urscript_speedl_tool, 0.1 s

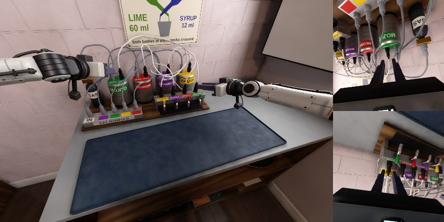R 196 330 606, -52 36 78, -83 -1 -55, 27. L -263 219 543, 10 40 91, -99 0 11, 27. Base. Camera 471, 0 65 76, 100 0 0

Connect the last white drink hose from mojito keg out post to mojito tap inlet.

speedl(in_tool([-0.001, 0.002, -0.086, 0.00, 0.00, 0.00]), a=5) # right
rq_move(201) # right
speedl(in_tool([0.007, 0.004, -0.235, 0.00, 0.00, 0.00]), a=5) # left
rq_move(201) # left
set_base([0.000, 0.000, 0.00])
